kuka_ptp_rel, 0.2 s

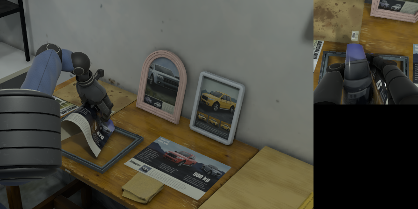R joints 49 -11 20 59 78 -55 38, 1016 -359 47, 29 -25 -92, -64 -77 1, 1, tips 0 -14 175, 15 1 177, -15 17 176. Torso joints 765. Camera -600 -374 1064, 85 -10 -52, -11 -99 1

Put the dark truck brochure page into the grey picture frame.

GRIP(0.0)
SET_thumb({thumb_x 0.0, thumb_y -2.5, thumb_z -0.5})
SET_index({index_x 0.0, index_y 2.4, index_z 0.5})
SET_middle({middle_x 0.0, middle_y 1.7, middle_z 0.9})
